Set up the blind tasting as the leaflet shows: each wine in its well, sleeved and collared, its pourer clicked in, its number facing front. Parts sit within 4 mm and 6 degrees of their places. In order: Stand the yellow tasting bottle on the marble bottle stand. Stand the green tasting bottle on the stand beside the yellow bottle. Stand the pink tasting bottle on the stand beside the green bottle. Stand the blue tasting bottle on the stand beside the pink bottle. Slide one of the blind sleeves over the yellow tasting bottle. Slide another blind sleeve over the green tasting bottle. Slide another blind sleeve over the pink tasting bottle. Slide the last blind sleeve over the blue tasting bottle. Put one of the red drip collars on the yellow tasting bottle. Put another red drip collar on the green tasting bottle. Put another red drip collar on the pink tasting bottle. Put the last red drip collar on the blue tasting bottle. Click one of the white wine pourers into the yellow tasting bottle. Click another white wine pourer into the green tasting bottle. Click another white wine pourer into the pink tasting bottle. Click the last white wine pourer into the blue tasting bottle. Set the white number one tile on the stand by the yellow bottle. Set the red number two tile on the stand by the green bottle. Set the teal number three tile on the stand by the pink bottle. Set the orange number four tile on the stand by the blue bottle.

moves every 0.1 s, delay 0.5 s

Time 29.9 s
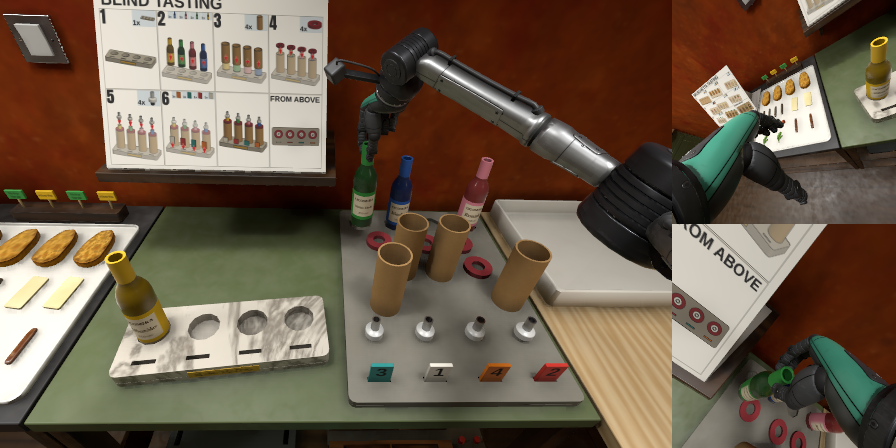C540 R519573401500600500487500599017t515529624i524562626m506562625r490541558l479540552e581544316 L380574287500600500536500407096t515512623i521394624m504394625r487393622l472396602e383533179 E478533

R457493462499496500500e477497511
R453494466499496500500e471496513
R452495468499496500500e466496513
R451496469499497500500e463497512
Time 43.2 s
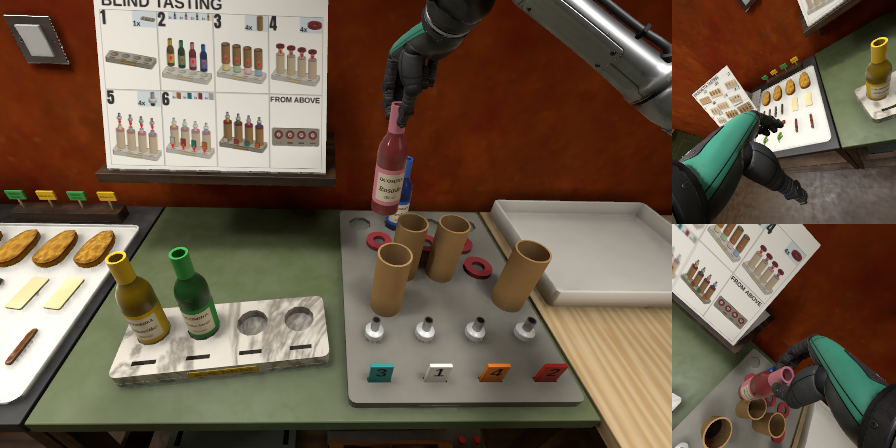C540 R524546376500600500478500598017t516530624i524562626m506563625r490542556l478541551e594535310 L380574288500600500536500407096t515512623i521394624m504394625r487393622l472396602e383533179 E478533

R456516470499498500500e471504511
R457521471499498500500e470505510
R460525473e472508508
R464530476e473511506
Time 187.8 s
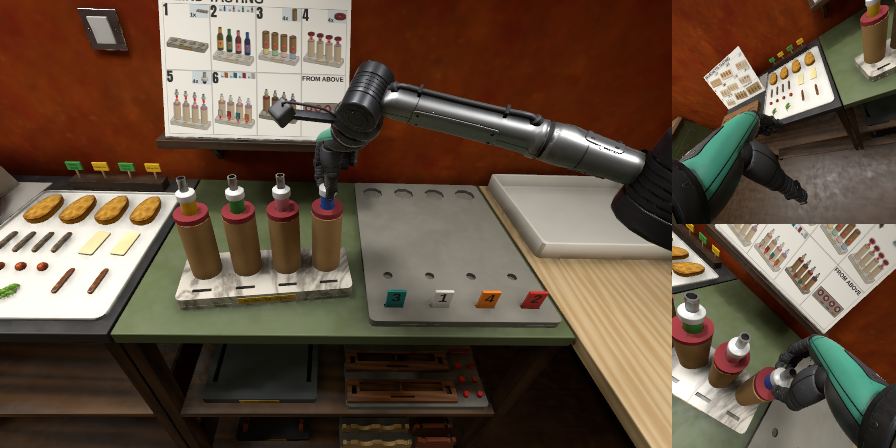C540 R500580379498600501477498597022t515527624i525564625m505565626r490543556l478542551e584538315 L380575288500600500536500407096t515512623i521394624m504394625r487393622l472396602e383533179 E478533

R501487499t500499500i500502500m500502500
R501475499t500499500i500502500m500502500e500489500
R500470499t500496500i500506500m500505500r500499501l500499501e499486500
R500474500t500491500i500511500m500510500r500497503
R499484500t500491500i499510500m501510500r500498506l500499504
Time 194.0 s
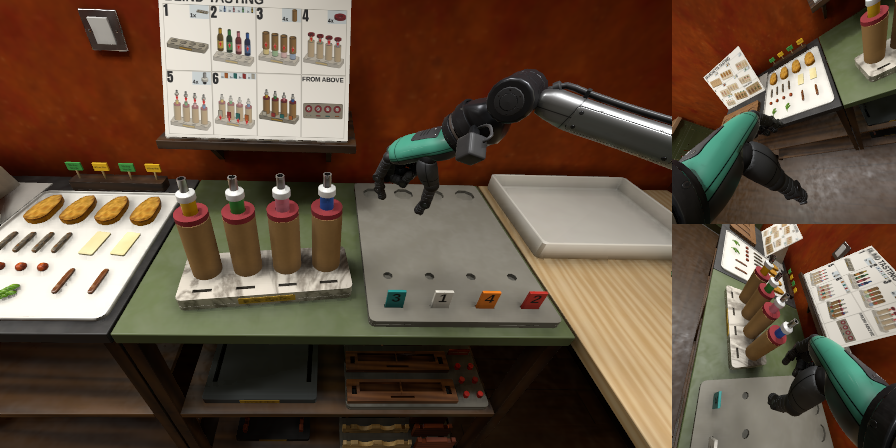C539 R530577365501599511412496547032t515514624i515579625m506544574r490540566l478539560e612537292 L380575288500600500536500407096t515512623i521394624m504394625r487393622l472396602e383533179 E478533

R528533487502484498500
R532539486502487498500
R533542486501492499500
R530542487500496499500
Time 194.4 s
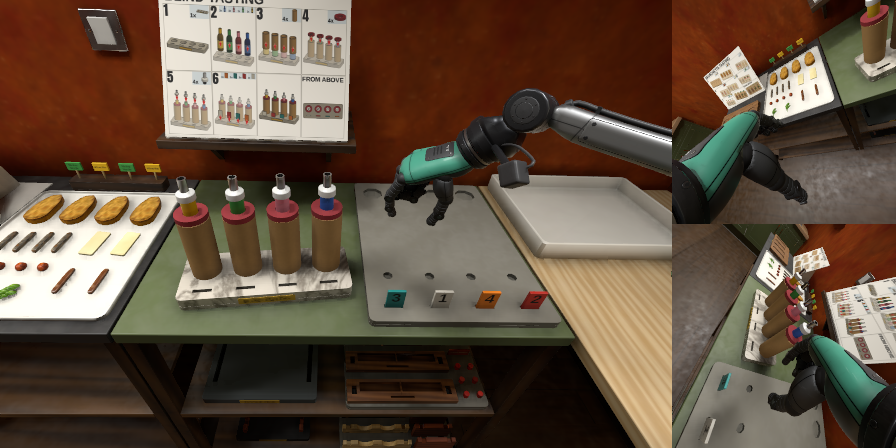C539 R536584362500599515402497521032t515514624i515579625m506544574r490540566l478539560e614538289 L380575288500600500536500407096t515512623i521394624m504394625r487393622l472396602e383533179 E478533

R521536491
R511527495
R504515498
hold
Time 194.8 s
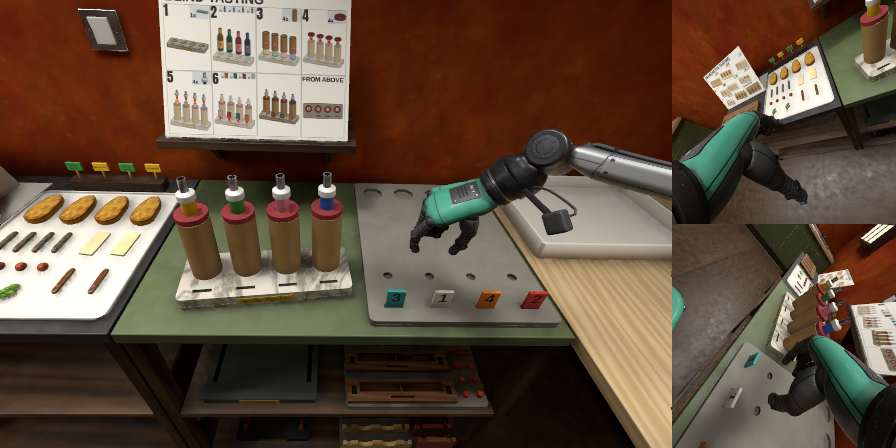C539 R548598357500598518400500500032t515514624i515579625m506544574r490540566l478539560e618538283 L380575288500600500536500407096t515512623i521394624m504394625r487393622l472396602e383533179 E478533

R500501500
R500500500
hold
hold
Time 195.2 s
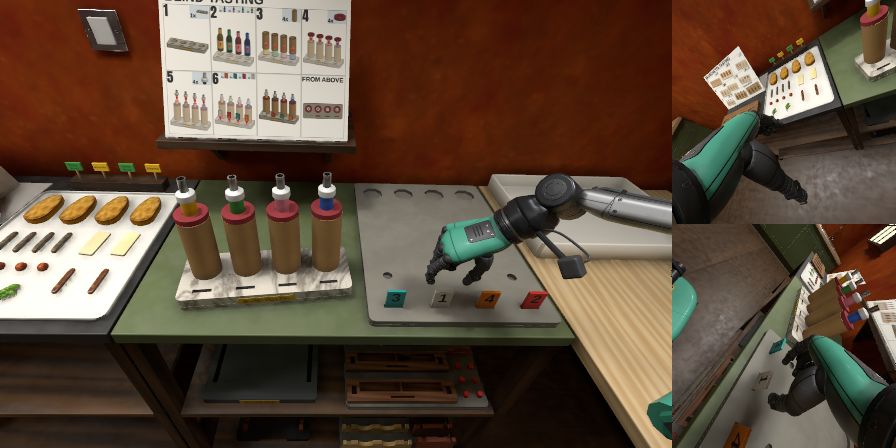C539 R556612353499598517400500498032t515514624i515579625m506544574r490540566l478539560e619538279 L380575288500600500536500407096t515512623i521394624m504394625r487393622l472396602e383533179 E478533

hold
hold
hold
R500499501
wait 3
R498508500
R498517500
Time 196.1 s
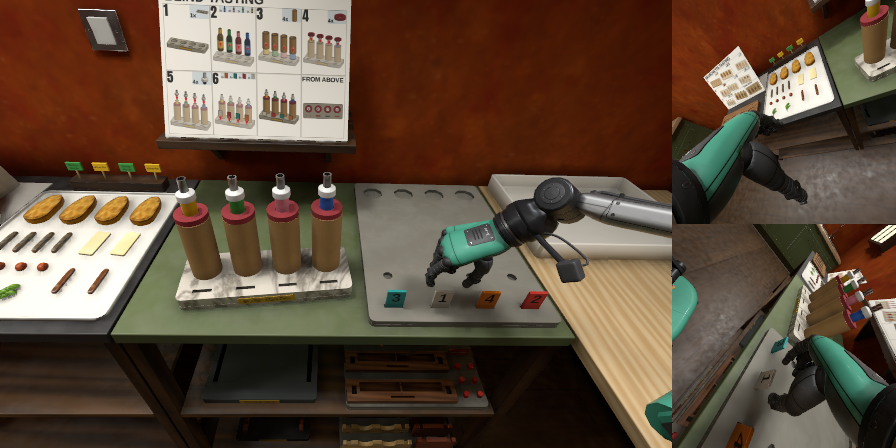C539 R556613353500598517400500498032t515514624i515579625m506544574r490540566l478539560e619538280 L380575288500600500536500407096t515512623i521394624m504394625r487393622l472396602e383533179 E478533

R499520500
R499517500
R500510500501500500500
hold
R500500499
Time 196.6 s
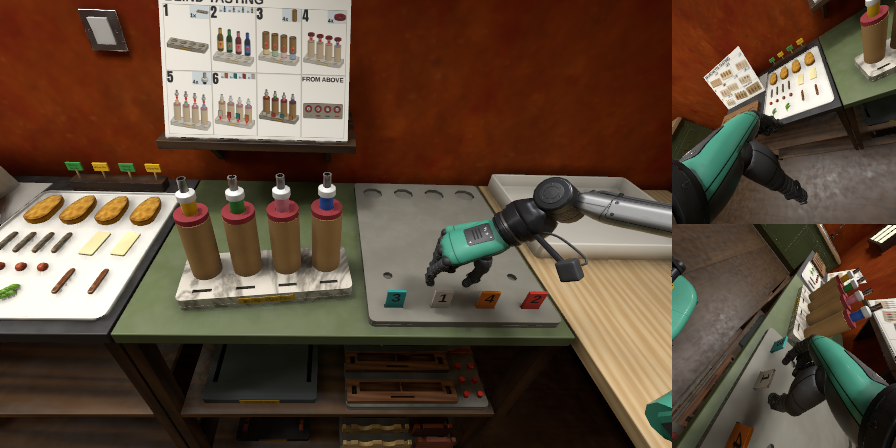C539 R556614354500598517400500498032t515514624i515579625m506544574r490540566l478539560e619539280 L380575288500600500536500407096t515512623i521394624m504394625r487393622l472396602e383533179 E478533

hold
Rt500503500i500497500
Rt500508500i500492500
R500499500t500512500i500488500
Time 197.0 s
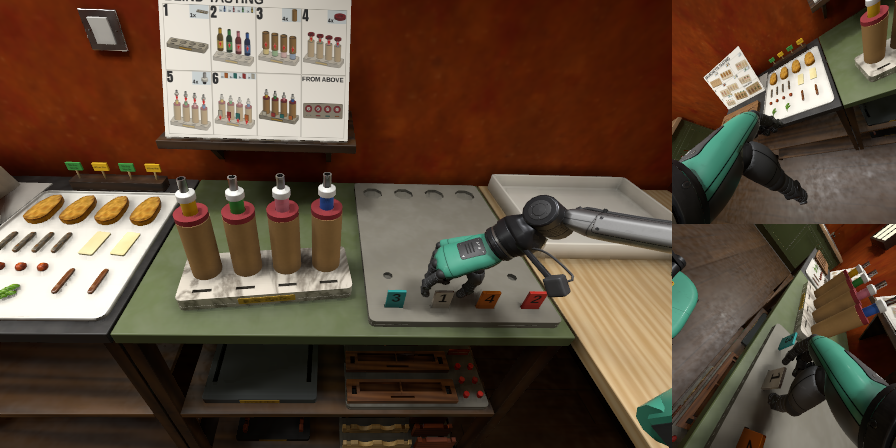C539 R555621353499598518400500498032t515514624i515579625m506544574r490540566l478539560e618540282 L380575288500600500536500407096t515512623i521394624m504394625r487393622l472396602e383533179 E478533

Rt500511500i500489500
Rt500502499i500497499
Rt501508498i501491498m500500498r500500498l501501498
R500498500t501516496i502484495m500500497r500500497
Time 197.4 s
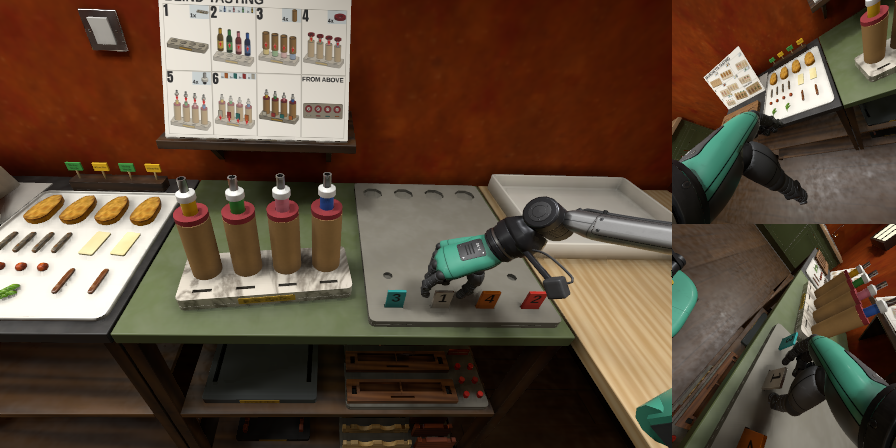C539 R555621353499598518400500497030t515515624i515578625m506544574r490540566l478539560e618540282 L380575288500600500536500407096t515512623i521394624m504394625r487393622l472396602e383533179 E478533

R500489500t501519495i502482495m500500497l501501497
R497479500t501520495i502481495m500500497r500500497
R485470500m500500497r500500497l500500498
R472465499m500500497r500500497l500500498
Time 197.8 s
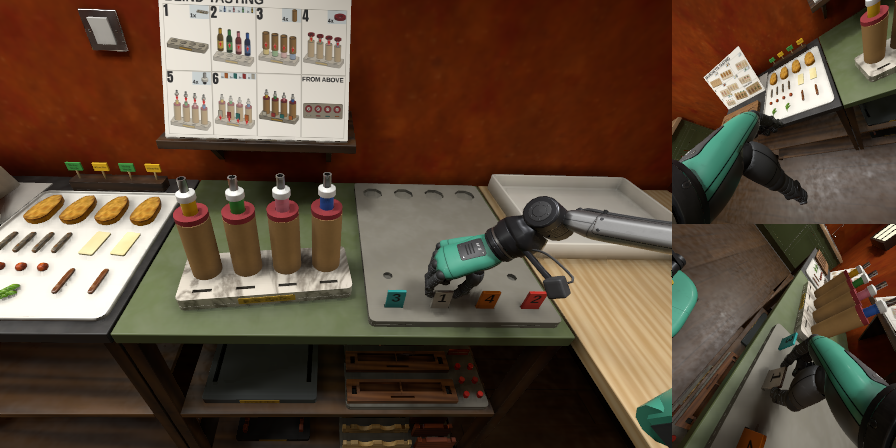C539 R555621353499598518400500497019t515523624i515570625m506544574r490540566l478539560e618540282 L380575288500600500536500407096t515512623i521394624m504394625r487393622l472396602e383533179 E478533

R459467500500499500500m500500497r500500497l500500498
R452473500501499500500
R447479500502499500500m500500497r500501497l500501498
R446483500503499499500e483503527
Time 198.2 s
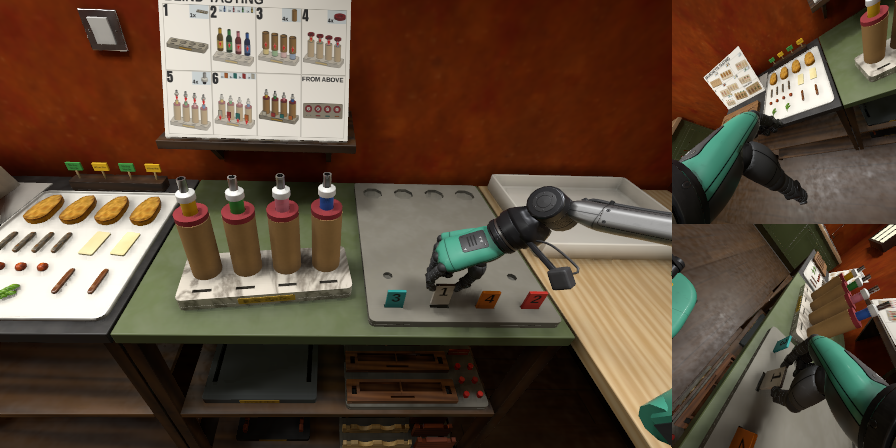C539 R554615353500598518400500498017t515524624i515568625m506544570r490540563l479540556e619539281 L380575288500600500536500407096t515512623i521394624m504394625r487393622l472396602e383533179 E478533

R445488499505498499500m500500497l500501498e479502529
R444491499508498499500r499501498l500501498e477501529
R443496497510497498500
R443498498511496497500m500501499
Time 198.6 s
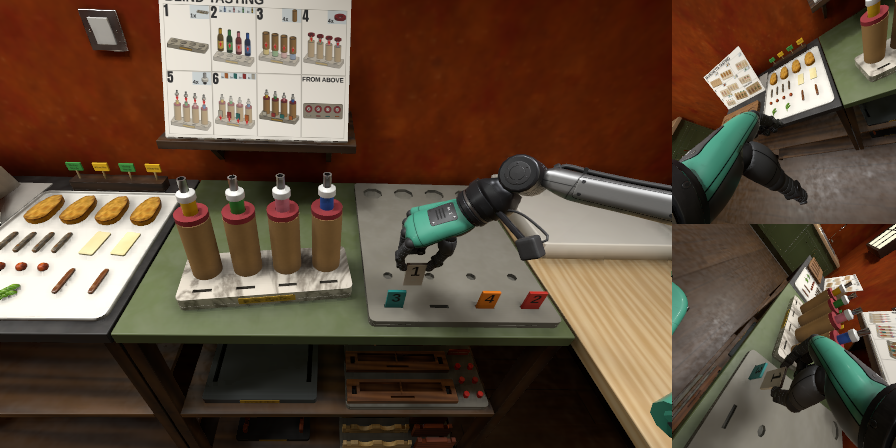C539 R536602353500598519400500497017t515524624i515568625m506544567r490540560l479540554e616540285 L380575288500600500536500407096t515512623i521394624m504394625r487393622l472396602e383533179 E478533

R443499498511496497500r500502499
R444500498511497498500
R444500497511497498500
R444501498511496498500e454502524
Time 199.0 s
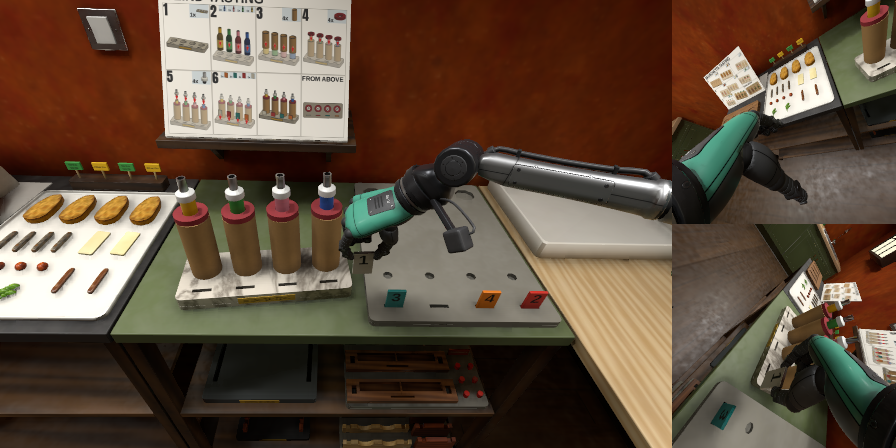C540 R513597354502596528400503494017t515524624i515568625m506544564r490541557l478541552e608541297 L380574288500600500536500407096t515512623i521394624m504394625r487393622l472396602e383533179 E478533

R444504498509497498500
R444508499507498499500
R445513499505498499500
R447516500
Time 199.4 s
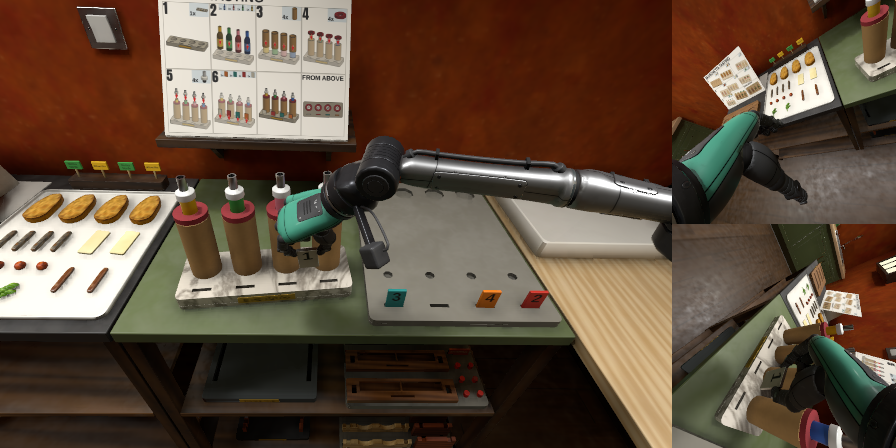C540 R489596353504590543401509490017t515524624i515568625m506545563r490543556l478542551e593542310 L380574288500600500536500407096t515512623i521394624m504394625r487393622l472396602e383533179 E478533

R449521500502500500500
R453525501e452512499
R467526500e465511497
R482523500
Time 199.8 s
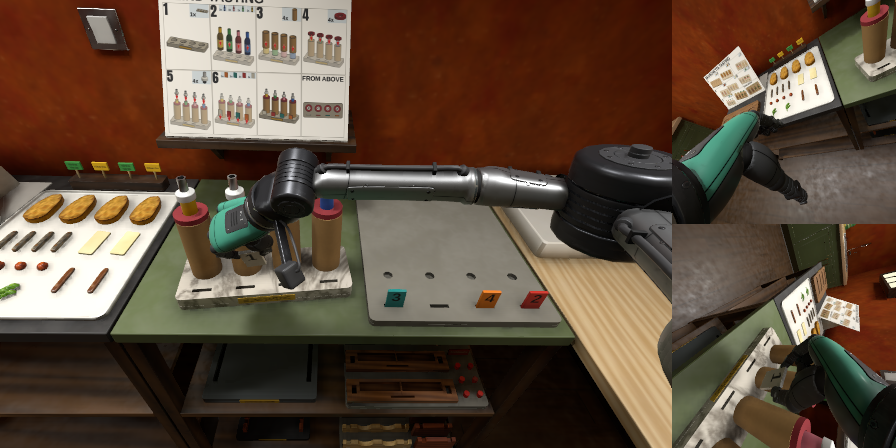C540 R464599353505584553402513488017t515524624i515568625m506545563r490543556l478542551e572544320 L380574288500600500536500407096t515512623i521394624m504394625r487393622l472396602e383533179 E478533

R493515500
R499506501
R501501501
hold
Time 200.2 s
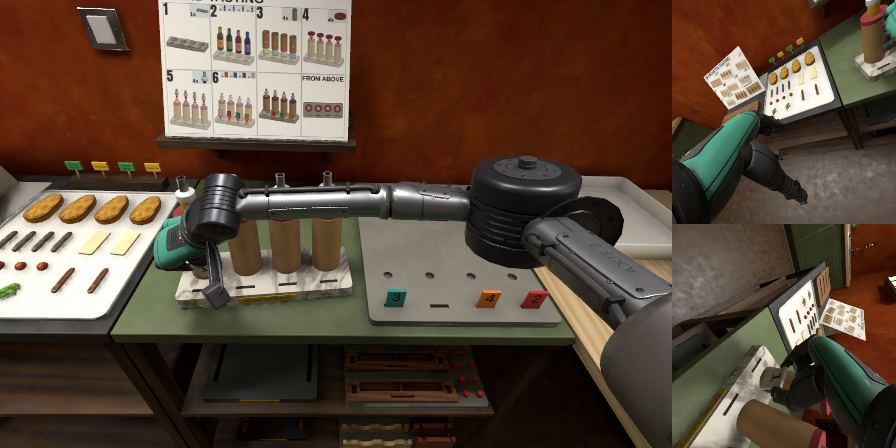C540 R444607353505583555402514488017t515524624i515568625m506545563r490543556l478542551e550549321 L380574288500600500536500407096t515512623i521394624m504394625r487393622l472396602e383533179 E478533

hold
hold
hold
hold
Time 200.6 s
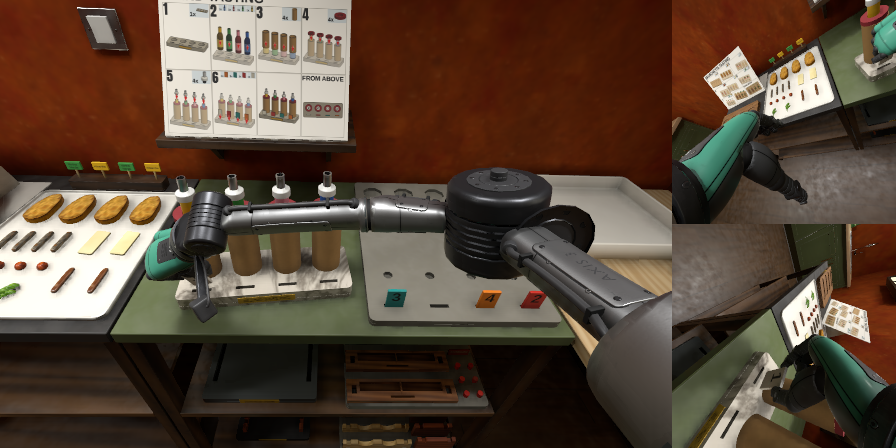C540 R440612353505583556402514488017t515524624i515568625m506545563r490543556l478542551e544552320 L380574288500600500536500407096t515512623i521394624m504394625r487393622l472396602e383533179 E478533

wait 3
R499502499500499500500
R498503499
R498504497500499500500
R499504496
R500504495
R500504496
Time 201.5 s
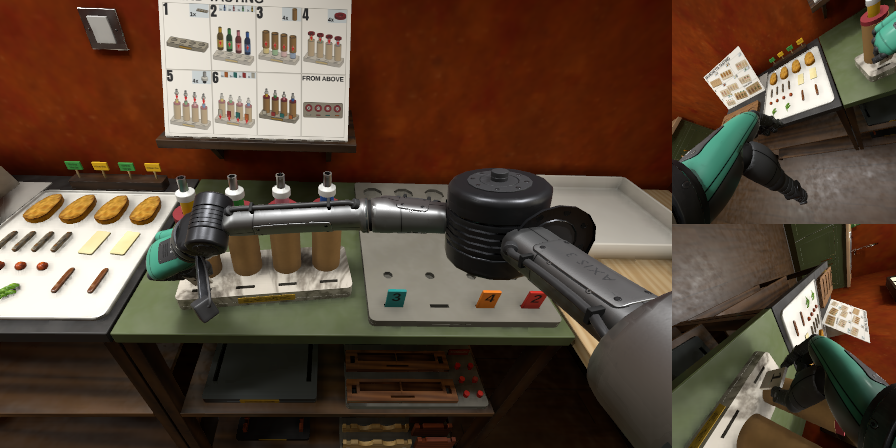C540 R440613354505583556402514487017t515524624i515568625m506545563r490543556l478542551e544552320 L380574288500600500536500407096t515512623i521394624m504394625r487393622l472396602e383533179 E478533

R499503497
R498502498
R498502501
R498502504
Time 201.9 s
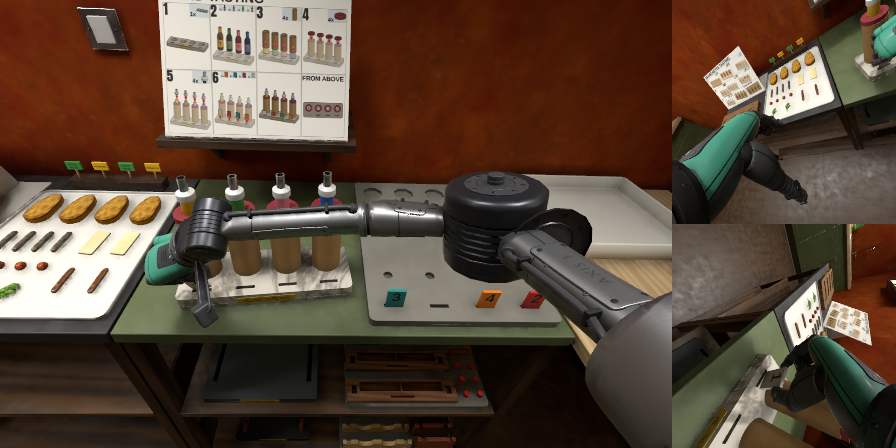C540 R440614352504583556402514486017t515524624i515568625m506545563r490543556l478542551e543553320 L380574288500600500536500407096t515512623i521394624m504394625r487393622l472396602e383533179 E478533

R500502507500500503500
R502503510500500505500
R502504508499500504500
hold
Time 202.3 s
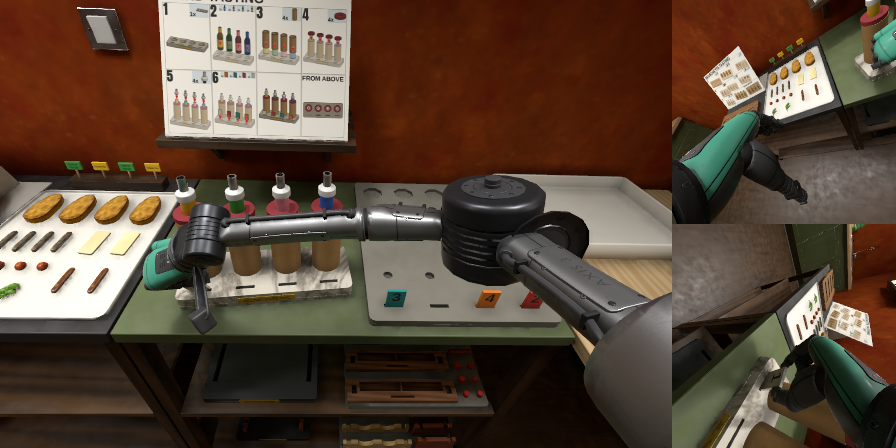C540 R439616351504583556402514486017t515524624i515568625m506545563r490543556l478542551e543554320 L380574288500600500536500407096t515512623i521394624m504394625r487393622l472396602e383533179 E478533

hold
hold
R502504503500500504500
R504507505499500508500
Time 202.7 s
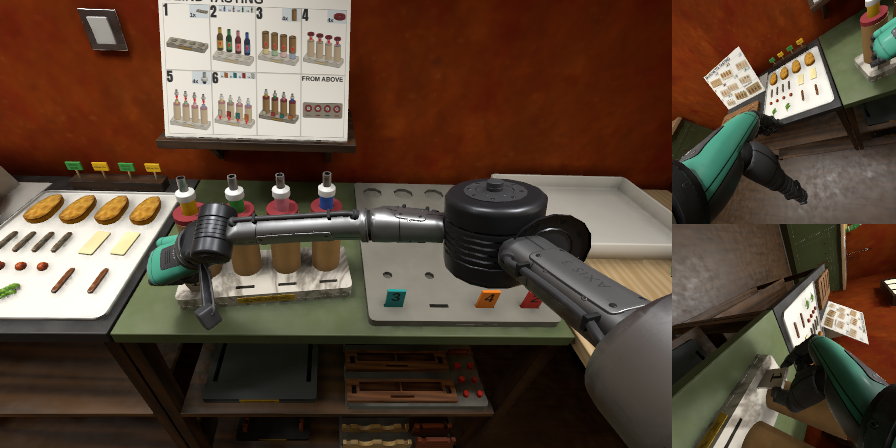C539 R439616354500583556401510486017t515524624i515568625m506545563r490543556l478542551e544555320 L380574288500600500536500407096t515512623i521394624m504394625r487393622l472396602e383533179 E478533

R504508505499500507500
R503507503
R502504502
hold
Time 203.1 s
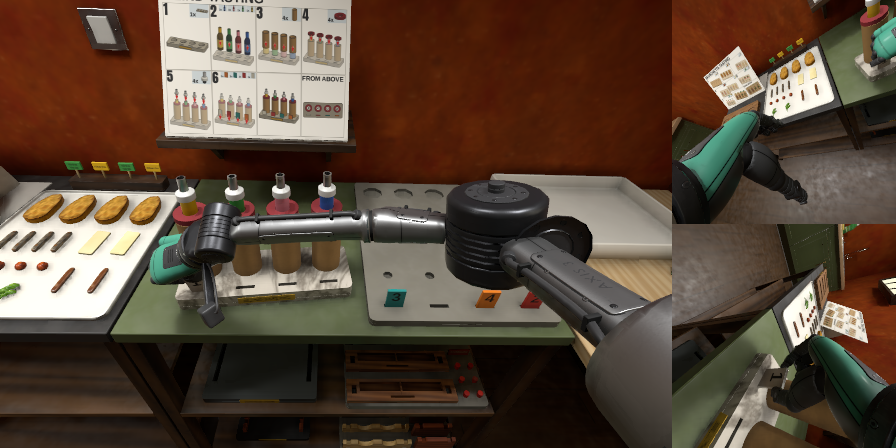C539 R439617355499583555401508486017t514524624i515568625m506545563r490543556l478542551e544555320 L380574288500600500536500407096t515512623i521394624m504394625r487393622l472396602e383533179 E478533

R500501500
hold
Rt501515496i502486496
R500500500t501505499i501495499
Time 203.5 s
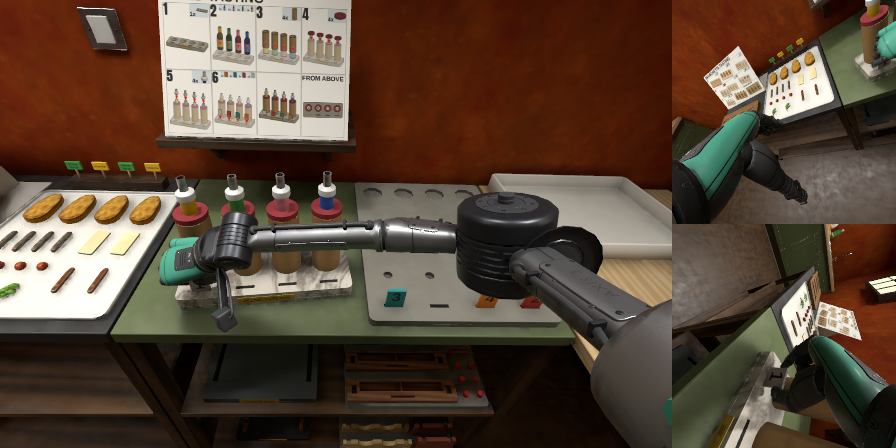C540 R440620356493584554401501486017t515524624i515568625m506545563r490543556l478542551e548558319 L380574288500600500536500407096t515512623i521394624m504394625r487393622l472396602e383533179 E478533

Rt500499500i500501500
R500499500t500499500i500501500
R500498500t500498500i500502500
R500491500t500498500i500502500
R501483500t500494500i500506500m500500502r500499501l500499501
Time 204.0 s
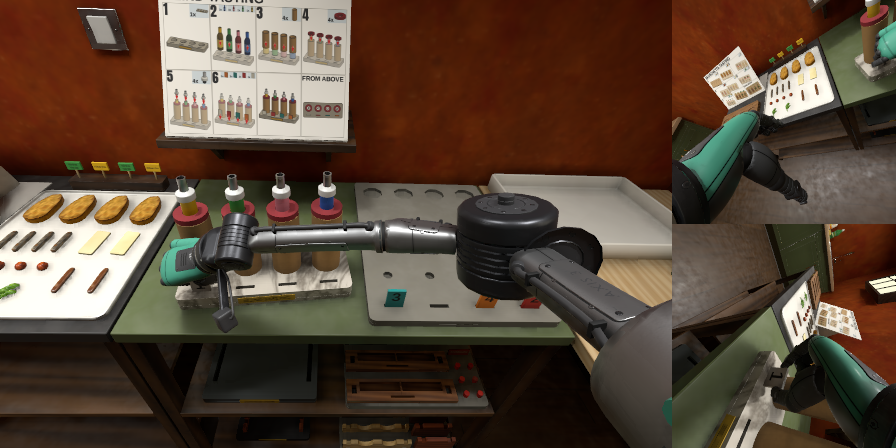C540 R440620356493584554401501486018t515524624i515568625m506545563r490543556l478542551e548559319 L380574288500600500536500407096t515512623i521394624m504394625r487393622l472396602e383533179 E478533

R508480497t500493500i500508500m500499505r500499502
R518480493m500500506r500498506l501498505
R531478491m500500506r500499504l501499504e535486502
R542474489499500500500m500500506r500497504l501498504e545483500
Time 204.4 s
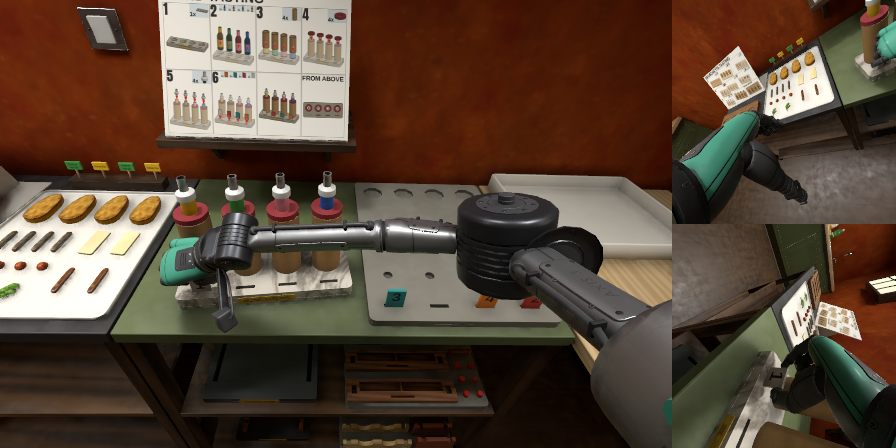C540 R440619356493584554401501486021t515521624i515571625m506545563r490543556l478542551e548558319 L380574288500600500536500407096t515512623i521394624m504394625r487393622l472396602e383533179 E478533

R549475489498500500500m500499505r500499505l500499504e552485495
R552479490497500500500l500500504e552485491
R554483494497501500500
R556488498496501499500
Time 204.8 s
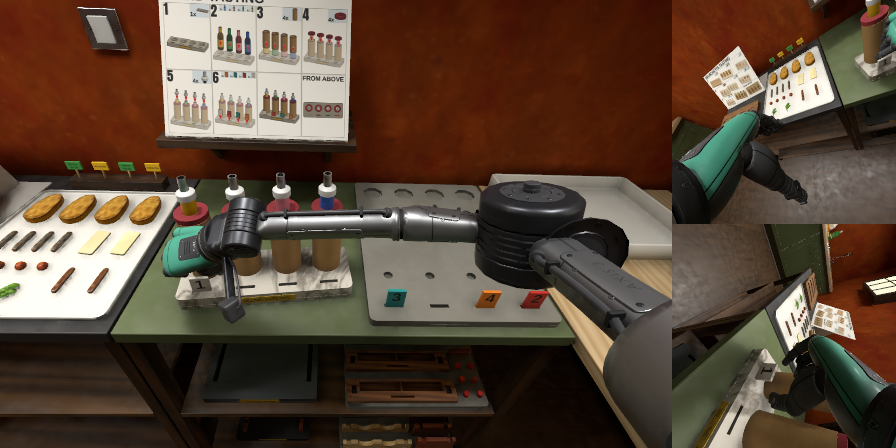C540 R446611354493584554401501486031t515515624i515579625m506544568r490541560l478540554e554555320 L380574288500600500536500407096t515512623i521394624m504394625r487393622l472396602e383533179 E478533

R557493502495501499500r500500501
R557497505495502499500
R557499507495502499500
R557501507494501499500
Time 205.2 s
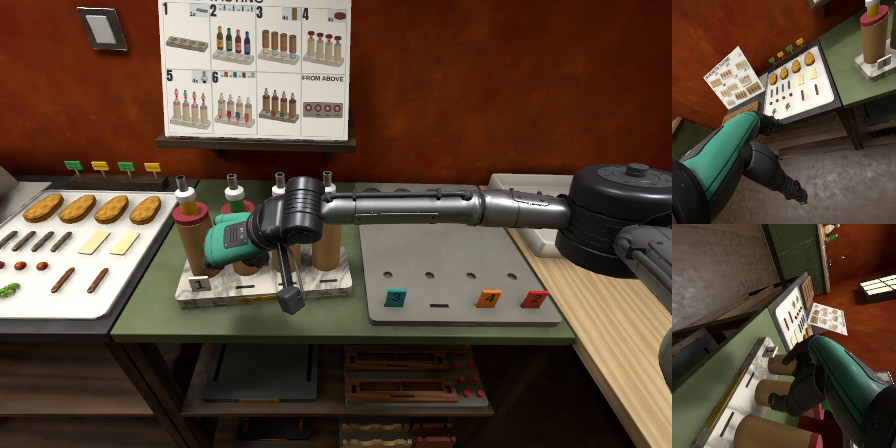C540 R466601350492585553401500486032t515514624i515579625m506544574r490540565l478539559e574549318 L380574288500600500536500407096t515512623i521394624m504394625r487393622l472396602e383533179 E478533

R557502507494502499500
R557502506494502499500
R558501504494502499500
R558500504493502499500
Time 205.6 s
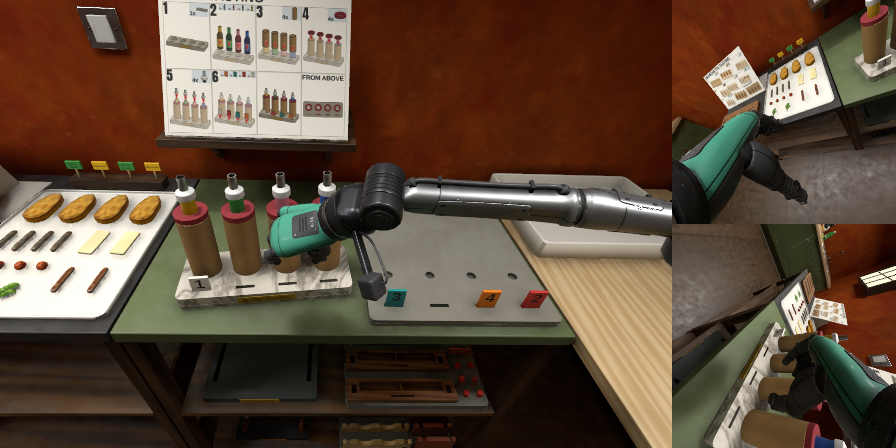C540 R490599351494588548401500489032t515514624i515579625m506544574r490540566l478539560e595544309 L380574288500600500536500407096t515512623i521394624m504394625r487393622l472396602e383533179 E478533

R558500503493502499500
R558499503494502500500
R558497502494502500500
R558496502494501499500
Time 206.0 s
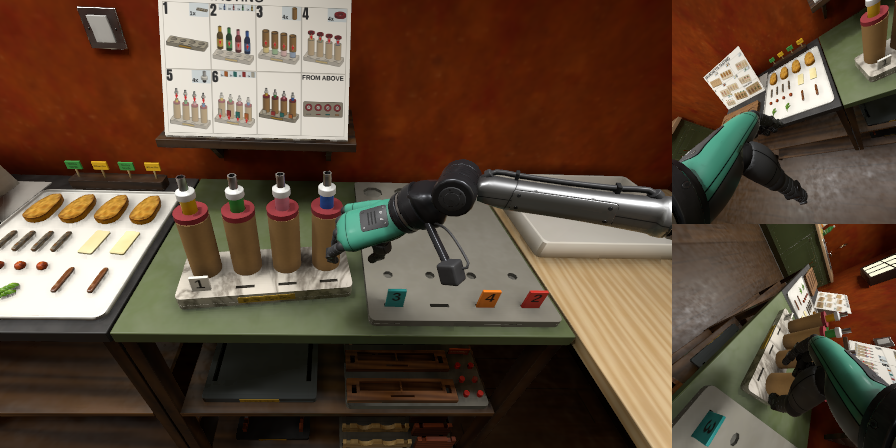C540 R515600353496591540400500491032t515514624i515579625m506544574r490540566l478539560e609542296 L380574288500600500536500407096t515512623i521394624m504394625r487393622l472396602e383533179 E478533

R558496501494501499500
R558498501494502499500
R558500502495502499500e506500486
R557503502495501499500e504502488
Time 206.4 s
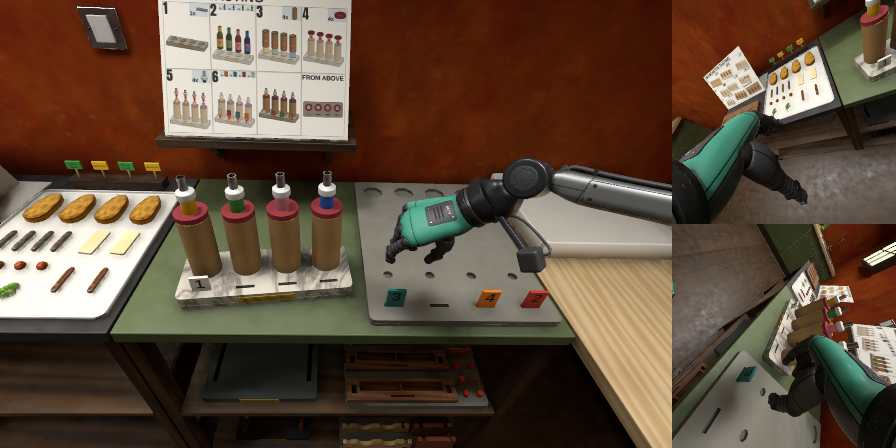C540 R539599353497595532400499493032t515514624i515579625m506544574r490540566l478539560e618538282 L380574288500600500536500407096t515512623i521394624m504394625r487393622l472396602e383533179 E478533

R556508502496501499500
R555515501496501499500
R552520501
R548524501
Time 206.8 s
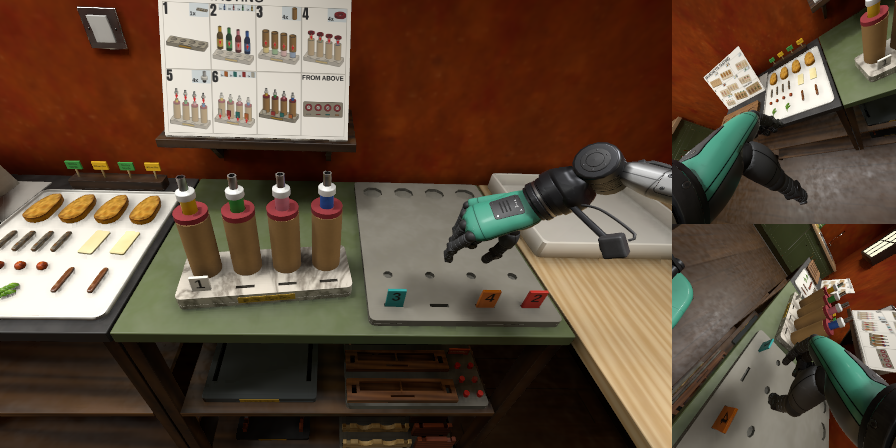C540 R564598354498597524400499495032t515514624i515579625m506544574r490540566l478539560e622536272 L380574288500600500536500407096t515512623i521394624m504394625r487393622l472396602e383533179 E478533

R535524501
R521521501
R509512501
R503505500
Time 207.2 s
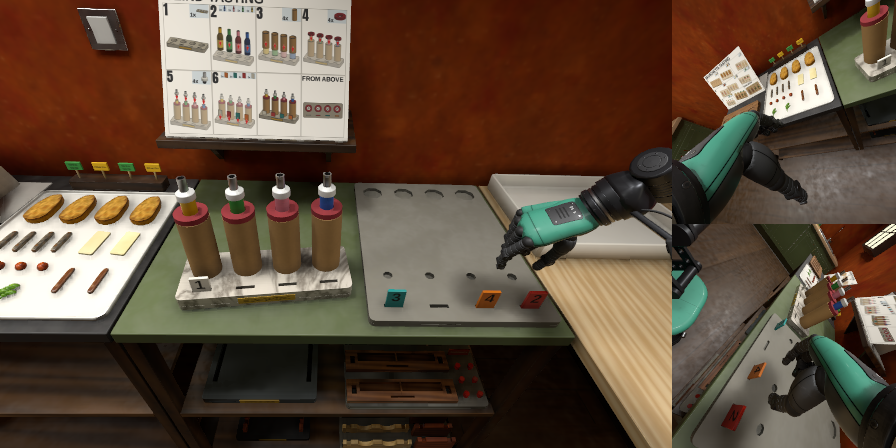C540 R587603354499598519400499497032t515514624i515579625m506544574r490540566l478539560e623536269 L380574288500600500536500407096t515512623i521394624m504394625r487393622l472396602e383533179 E478533

hold
R500500500
hold
hold
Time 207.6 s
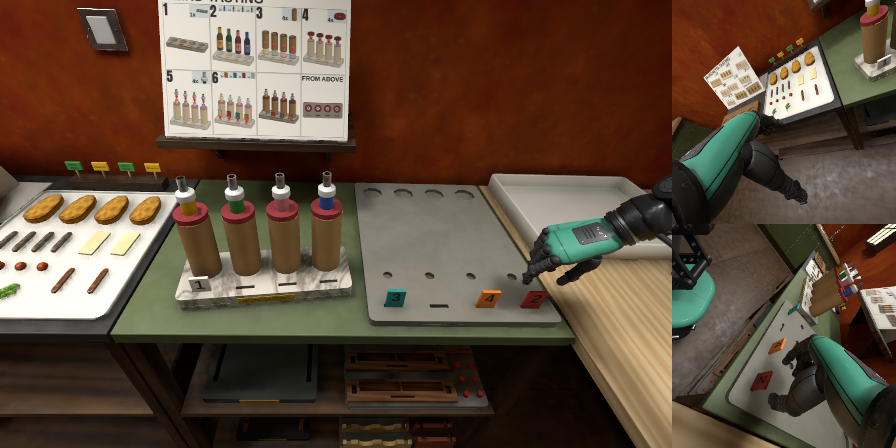C540 R600612354499598518400499496032t515514624i515579625m506544574r490540566l478539560e622537271 L380574288500600500536500407096t515512623i521394624m504394625r487393622l472396602e383533179 E478533

hold
R499508499
R498516498
R499519498
R500517499
R500510500
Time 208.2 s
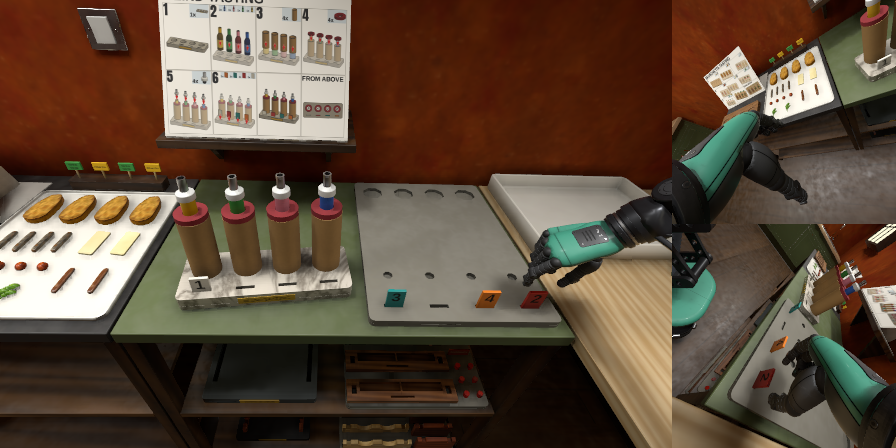C540 R601613355499598518400500497032t515514624i515579625m506544574r490540566l478539560e622537272 L380574288500600500536500407096t515512623i521394624m504394625r487393622l472396602e383533179 E478533

hold
R500500500
hold
Rt500503500i500497500
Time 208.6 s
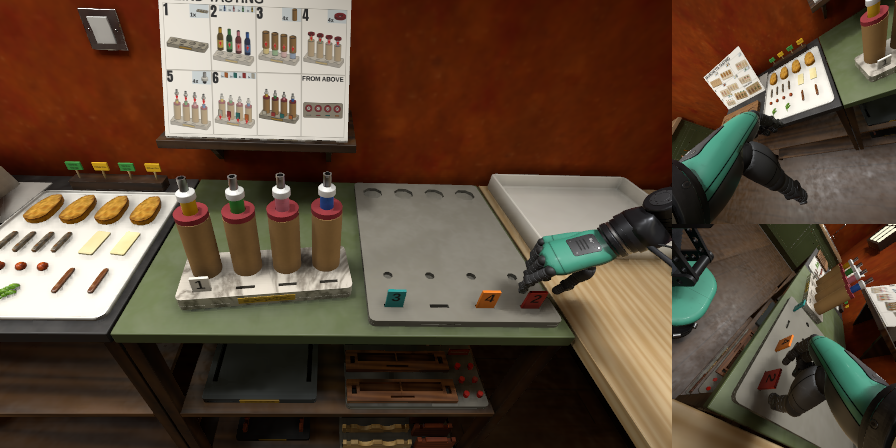C540 R600618354499598518400500497032t515514624i515579625m506544574r490540566l478539560e622538273 L380574288500600500536500407096t515512623i521394624m504394625r487393622l472396602e383533179 E478533

R500499500t500509500i500492500
Rt500512500i500488500
Rt500511500i500489500
Rt500502500i500496500
R500499500t501508498i502490497m500500498r500500498l501500498
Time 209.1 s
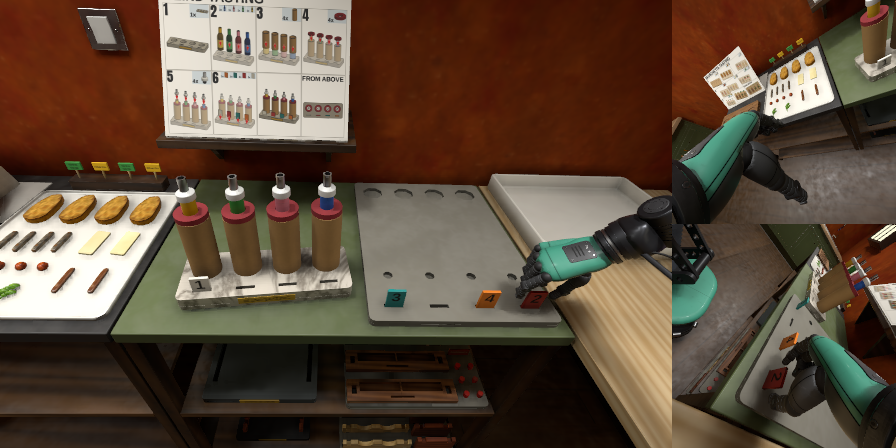C540 R600621354499598518400500497032t515514624i515579625m506544574r490540566l478539560e621538274 L380574288500600500536500407096t515512623i521394624m504394625r487393622l472396602e383533179 E478533

R500498500t502516496i503483495m500500497r500500497
R499489500t502519495i503482495m500500497l501500497
R496479500t502521495i502481495m500500497r500500497
R484470500m500500497r500500497l500500498
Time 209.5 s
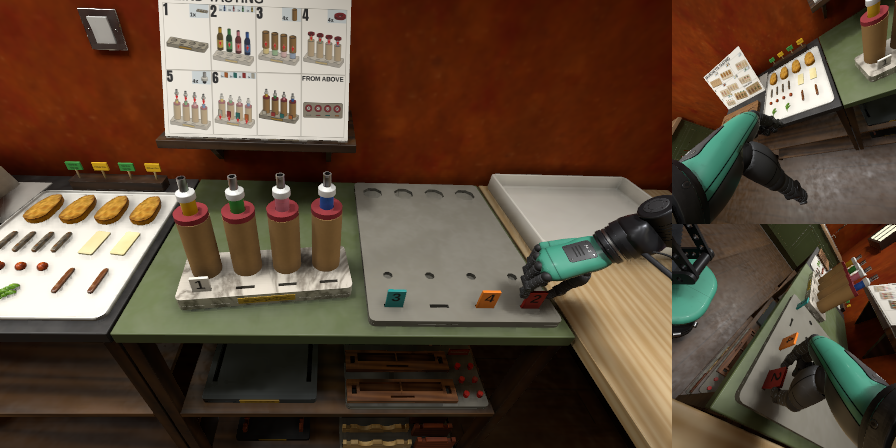C540 R600621354499598518400500497018t515523625i515570626m506543574r490540566l478539560e621538274 L380574288500600500536500407096t515512623i521394624m504394625r487393622l472396602e383533179 E478533

R470466500m500500497r500500497l500500498
R457467500m500500497r500500497l500500498
R451472500501500500500
R448478501502499499500m500500497r500501497l500501498
